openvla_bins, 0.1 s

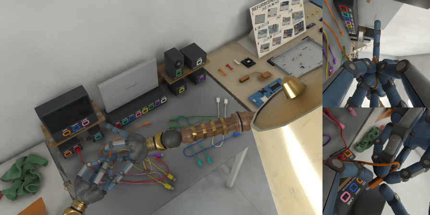R -227 198 1159, -96 25 11, -24 -55 -80, 23, tips 0 -21 163, 141 0 162, 0 21 163, -143 0 161. L -227 220 1144, 44 -79 43, -80 -56 -22, 4, tips 0 11 178, 10 0 178, 2 -13 178, -13 1 178. Base. Camera 1184, -5 -60 -80

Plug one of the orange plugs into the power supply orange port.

129 128 128 128 128 128 31 128 128 128 129 128 127 128 128 128 128 128 128 128 128 128 128 128 128 5 128 128 128 128 128 128 128 128 128 128 128 128 128 128 128
